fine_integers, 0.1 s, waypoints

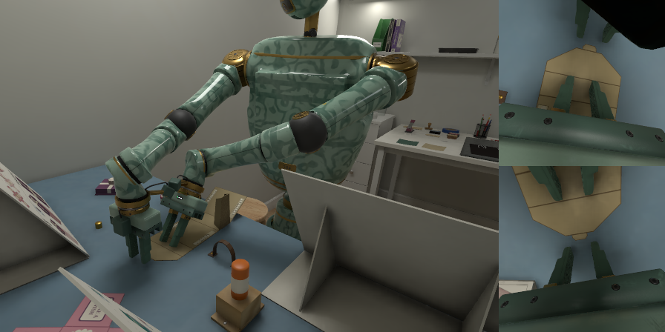R 597 -156 24, -2 -1 -100, -3 100 -1, 29. L 511 -151 16, 57 -2 -82, -4 -100 0, 26. Base. Camera 954 333 454, -81 -47 -34, -52 85 4
59722,-15632,2360,398,-31233,121,2939,51058,-15107,1633,29854,-520,9341,2579,0,0,0

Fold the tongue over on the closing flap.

59982,-15627,896,364,-31217,55,2939,51295,-14984,1148,29852,-571,9091,2576,26,-30,0
